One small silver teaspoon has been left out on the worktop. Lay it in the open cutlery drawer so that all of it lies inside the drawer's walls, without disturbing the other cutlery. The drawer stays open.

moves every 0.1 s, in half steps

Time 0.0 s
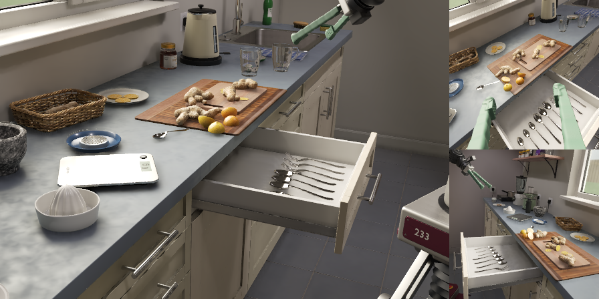C521 R558565602456562565582499557096e660491520

R503496503
R495500506500496500500
R482502511502492501500
R461514518503484497500
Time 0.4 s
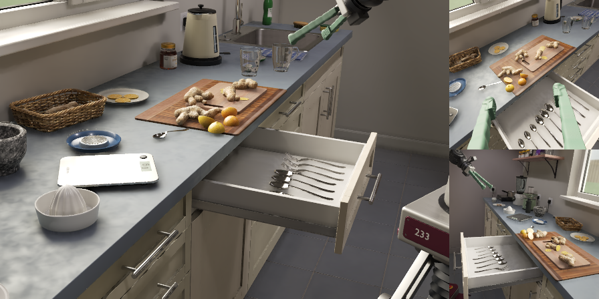C521 R555566603453561564580498561096e658491521

R436520524506476496492
R421526528508470497500
R416530530508466497493
R427528526506468496500
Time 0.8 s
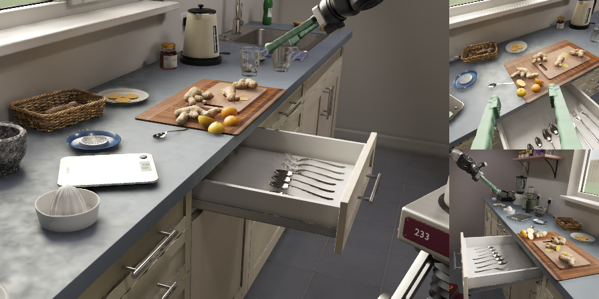C521 R538573608442560555564492576081e642490527

R445522519502474495500
R458514516503478497500e436508515
R458512516503480499494e436510511
R443520518503476497500
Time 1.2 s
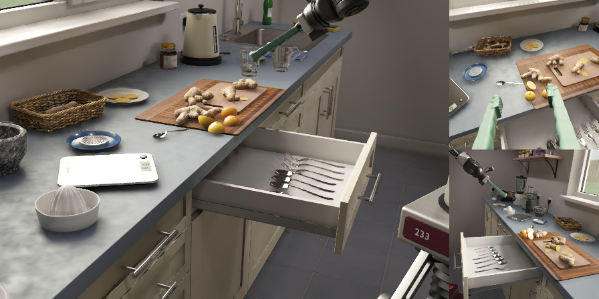C521 R528578611435560546550489586075e629492531

R435528528502470495494
R428536529503466493500
R427540526503464493494
R428542522503464493500
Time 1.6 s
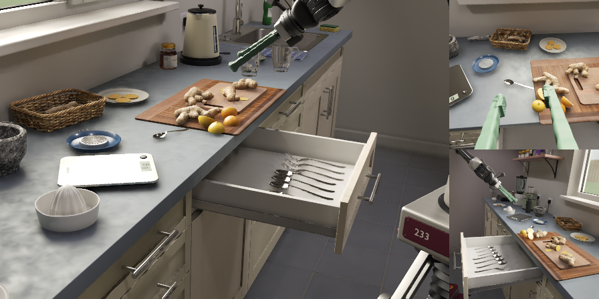C521 R512586617429564530526485595063e611498540

R433544522501464492494
R435548523501466492500
R437550522502466490495
R441552519502466490500
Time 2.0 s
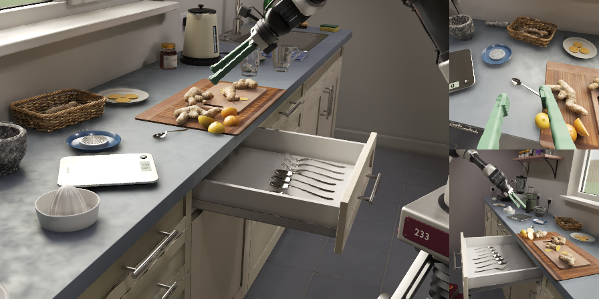C521 R498597621429569512499483598052e594509552

R445554519502466490494
R447558520503466488500
R451560517503466488494
R453562516503468488500
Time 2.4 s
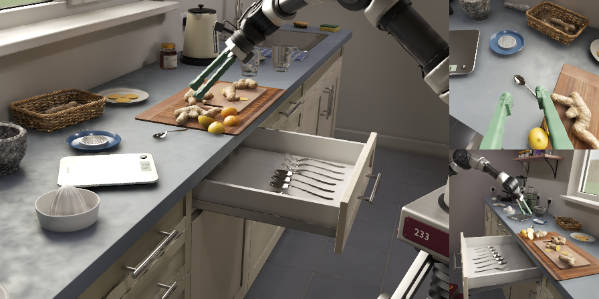C521 R486610624435576495472483594040e581525564

R458566516506468487500
R462566516506470487500
R467562514507472490500
R477550512506478492500
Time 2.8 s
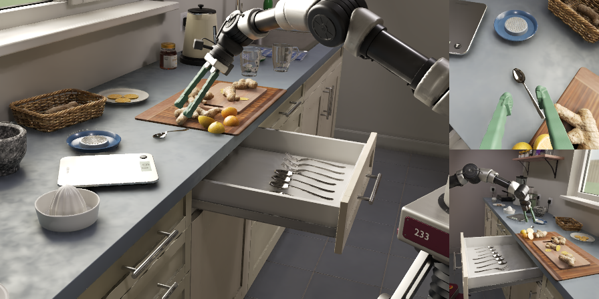C521 R478624627445582485450483585040e571546575

R486534507504486495500
R494516504503492499500
R499504502
hold
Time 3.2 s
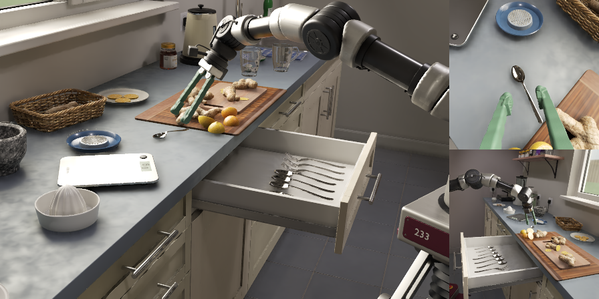C521 R476627628448583483445483582040e569555578

R502500501
R502500501500500500497
R496506498498498499500
R489516495496496498500
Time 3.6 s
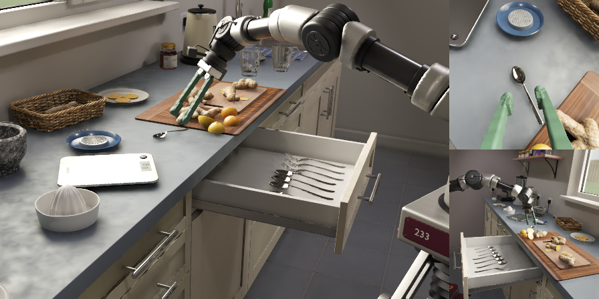C521 R476628627448584482445483582037e569556579

R481528494494496499500
R480534491492494499500
R487534494494496499500
R495528498
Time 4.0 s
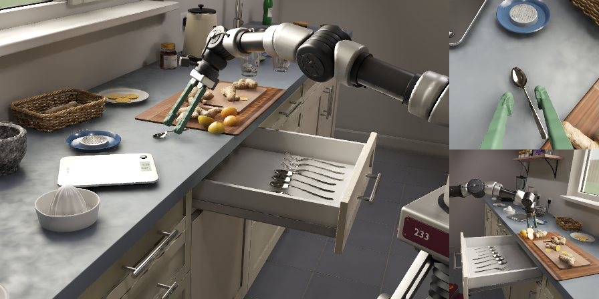C521 R472636626450583477442488580037e568569583

R501518498
R503514499500498500463
R502510501
R504506502
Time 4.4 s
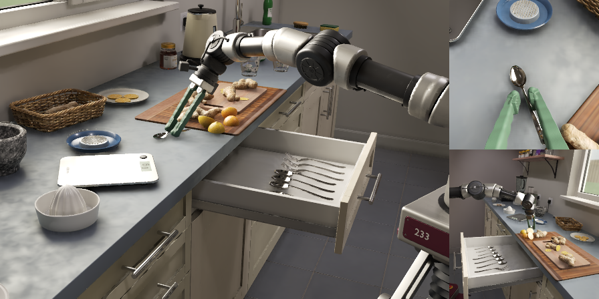C521 R472638625450583476441488580005e567571584

hold
hold
hold
R503486499
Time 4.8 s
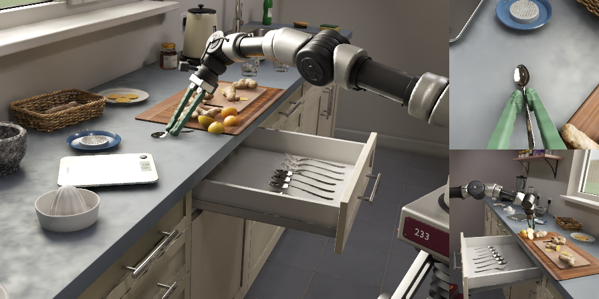C521 R471638625450583476441488580004e567571584

R505468498500502500500
R515444491498508499500
R526432486498516499500
R538436480496524498500
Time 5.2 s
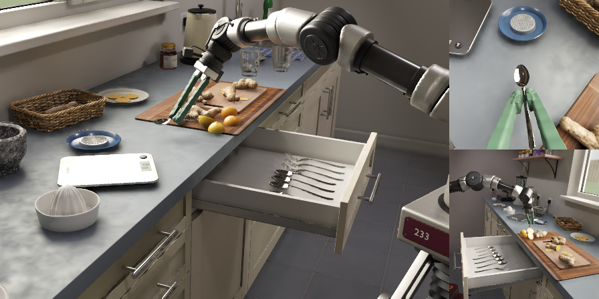C521 R475626623448583480448488585004e568557578

R548448476496530498500
R560462474496534498500
R573474469495534498500e525402421
R578488467493536497500e529414425
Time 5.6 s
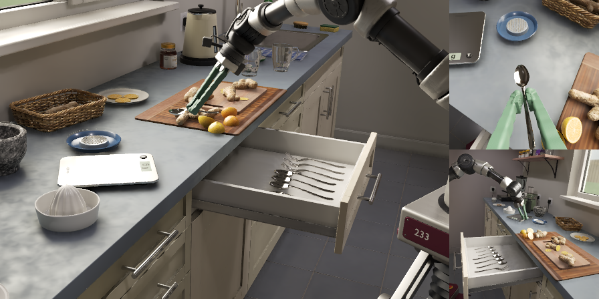C521 R488619617444582491472491595004e574532564

R580500468493536497500
R580510468495536498500
R578516469495534498500
R577524471495536498500
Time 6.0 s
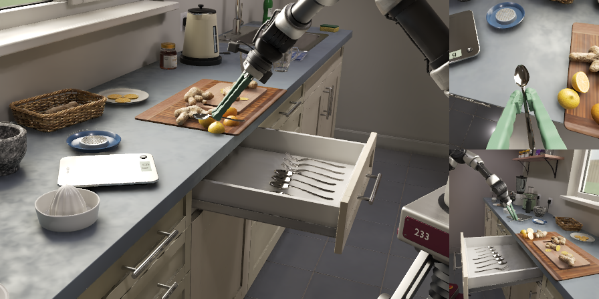C521 R504621610443582504499495600004e583517553

R576530473493536497500
R573536474493536497500
R570540477495536498500
R565546477496534498500
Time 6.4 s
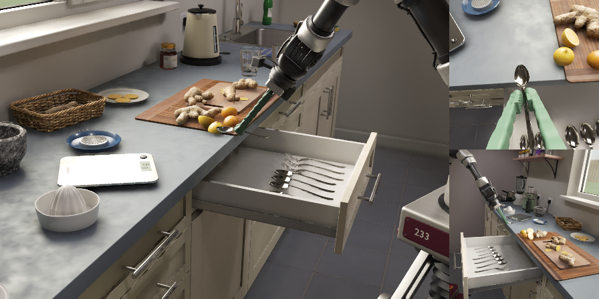C521 R519628604446583516526498597004e590510547

R559546481495530498500
R549542485496520498500
R535532491498508499500
R520520496
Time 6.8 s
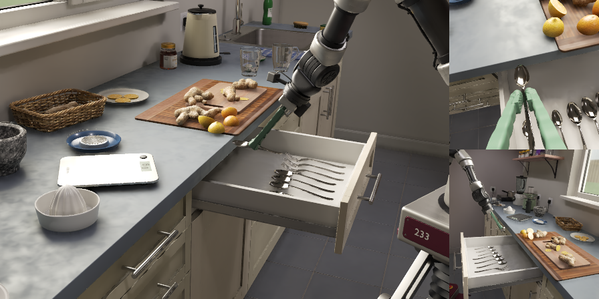C521 R528636601449584521537500593004e590510545

hold
hold
hold
hold
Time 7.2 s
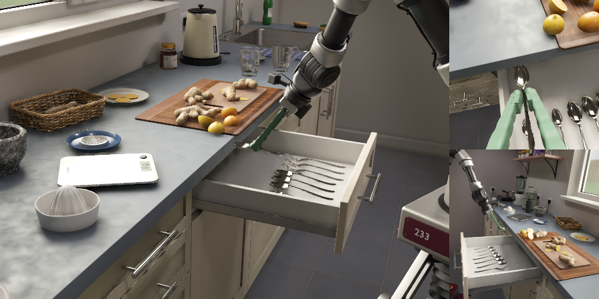C521 R529637601449584520537500593004e589510545

hold
hold
R503498503
hold
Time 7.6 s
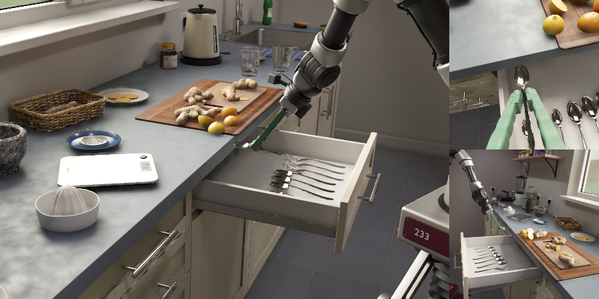C521 R529637601449584520537500593004e589510545

hold
hold
R501514503
R501534503
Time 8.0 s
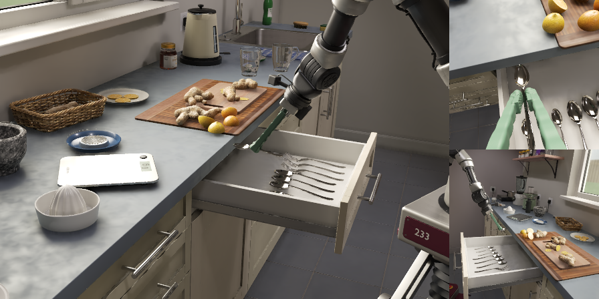C521 R529639601449584520537500593004e588511546

R497560503
R491580505
R479592512
R468592518
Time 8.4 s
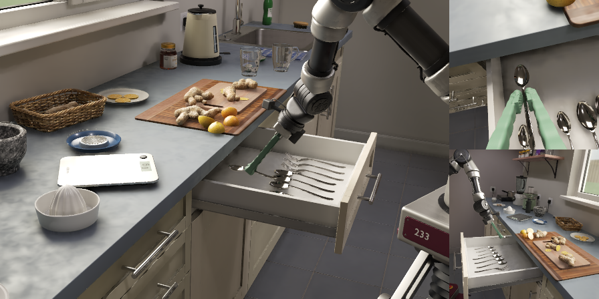C521 R525657602450584520537500593004e575523548

R451580522
R440562526
R447548524
R463540518
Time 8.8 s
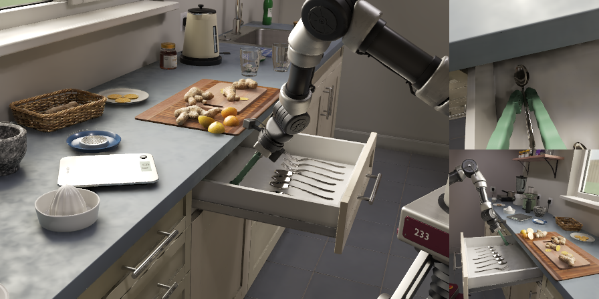C521 R514670607450584520537500593004e564539552

R479532512
R490524507
R498518504
R501512503
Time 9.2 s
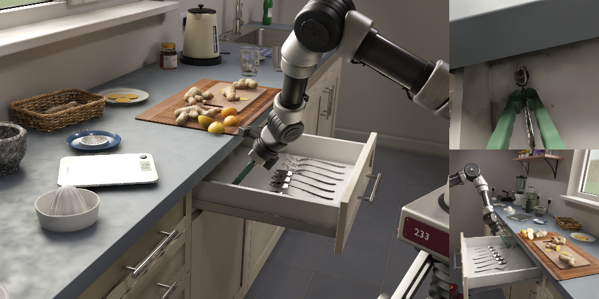C521 R512675608449584520537500593004e561545553

hold
hold
R502502501498500499527
hold
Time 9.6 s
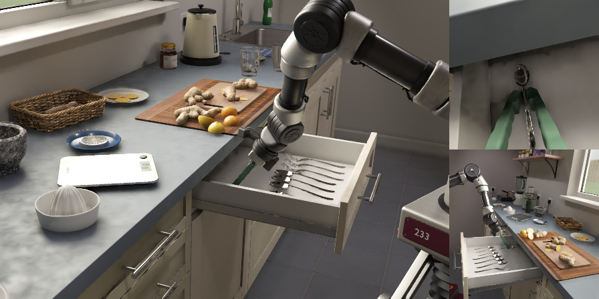C521 R512676608449584520537500593020e561546554

hold
hold
R504498502
R509486500
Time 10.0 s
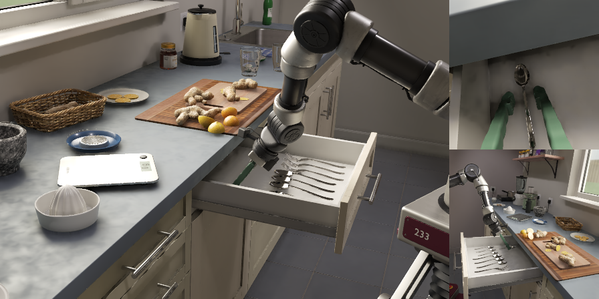C521 R512676608449584520537500593033e561546554

R515470496
R526448492
R534428489
R538414489500500500500
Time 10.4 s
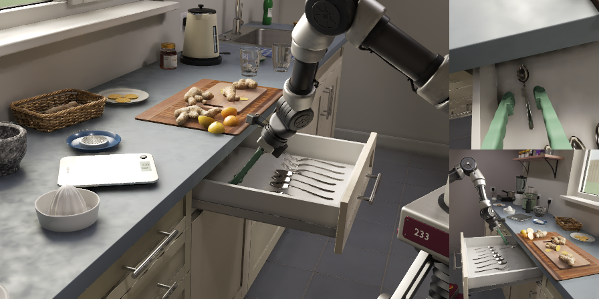C521 R518663606449584520537500593033e566536551

R541408488500500500518
R542408486e565418472
R542406486498500499535
R538412489
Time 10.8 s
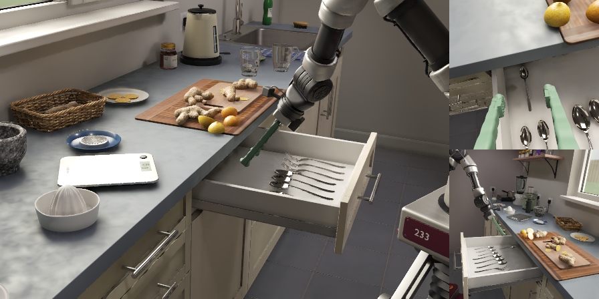C521 R526643602449584520537500593070e581517548

R532422492501500498510
R523444493
R515464496
R509484500
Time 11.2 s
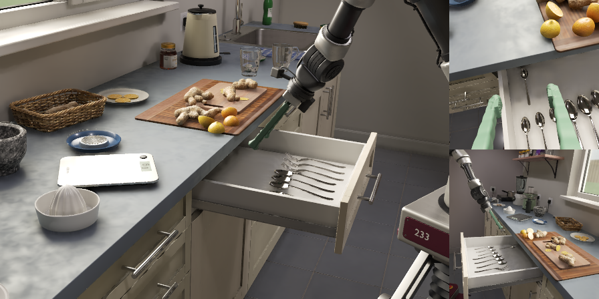C521 R530632601450584521537499593077e593507545

hold
R501500503
hold
hold
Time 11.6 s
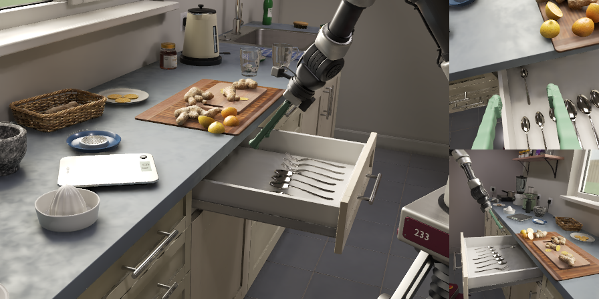C521 R531632601450584521537499593077e594507545

hold
hold
hold
hold
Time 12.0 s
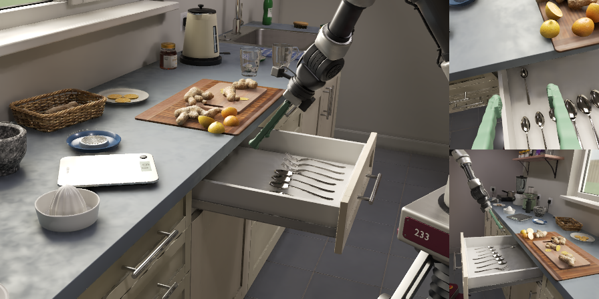C521 R531632601450584521537499593077e594507545

hold
hold
hold
hold
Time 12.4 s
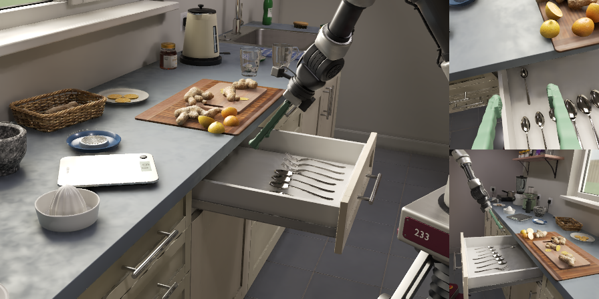C521 R531632601450584521537499593077e594507545

hold
hold
hold
hold
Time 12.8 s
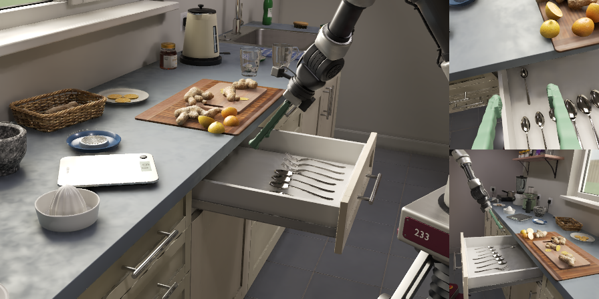C521 R531632601450584521537499593077e594507545

done
